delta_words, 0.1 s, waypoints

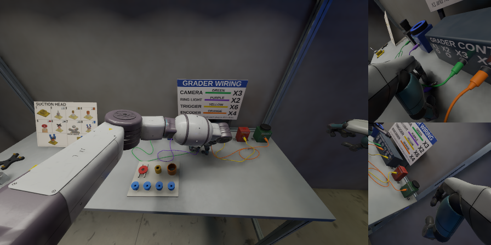R 710 393 420, 13 90 42, -45 -32 83, 17, tips 24 32 133, 25 84 135, 9 55 93. L 88 615 543, -2 100 3, 92 3 -38, 26, tips 24 -26 133, 25 -90 135, 9 -54 93. Base. Camera 1494, 0 57 82, 100 0 0

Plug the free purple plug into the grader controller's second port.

R right 0 tipaway 0 open 1t500499500i500500500m500500499 L right 1 away 5 tipnear 1 ccw 7 close 6t500495500i501505500m500500500 B500500500
